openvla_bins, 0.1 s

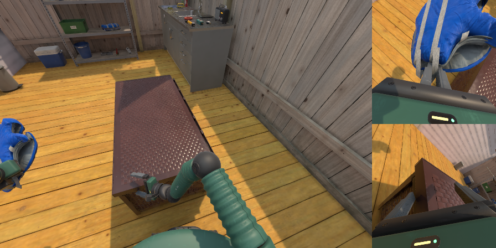R -283 338 814, -87 2 50, -15 -96 -23, 110. L -656 193 551, -49 23 84, 67 -53 53, 12. Base. Camera 1354, 1 -70 -71

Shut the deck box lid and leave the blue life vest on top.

128 130 130 128 128 127 255 128 128 128 128 128 128 0 128 128 128
